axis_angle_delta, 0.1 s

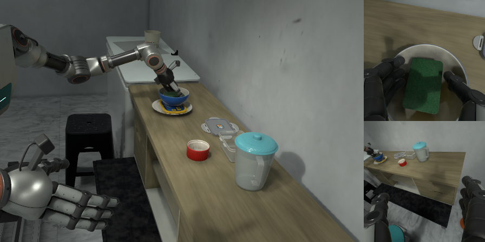R 526 -414 328, 57 70 -43, 72 -68 -15, 126, tips 0 -75 145, 23 74 147, 0 74 147, -23 74 147. L 639 702 96, 48 37 -79, 51 -85 -9, 70, tips 0 45 145, 23 -43 147, 0 -43 147, -23 -43 147. Base. Camera 698 -920 717, -1 90 -43, 100 5 7

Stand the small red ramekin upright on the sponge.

right position: 0.0 0.0 0.0
left position: 0.1 -0.4 3.7; rotation: -0.73 0.28 -0.62 0.1; gripper: 7.1; thumb: 0.0 0.2 0.0; index: 0.0 -0.2 0.0; middle: 0.0 -0.1 0.0; ring: 0.0 -0.1 0.0
base: 0.0 0.0 0.0
